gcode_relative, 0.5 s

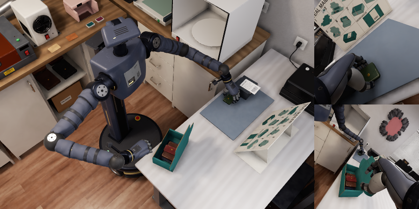R 416 -281 1053, 9 41 -91, 20 88 42, 17, tips 15 24 125, 15 69 125, 6 43 75, -10 40 66, -22 39 59. L 571 421 823, 0 0 -100, -98 18 0, 52, tips 16 -13 125, 21 -80 125, 4 -80 125, -13 -79 121, -28 -74 110. Base. Camera 869 -772 2418, -34 45 -82, 81 59 -1

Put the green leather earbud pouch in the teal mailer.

T2 G91 G1 X0.7 Y-9.7 Z50.2 A0.0 B0.0 C-12.9 S36.8
T2 M100 (thumb) -1.9 6.4 3.2
T2 M100 (index) 0.6 -3.2 1.1
T2 M100 (middle) -0.3 -1.9 1.1
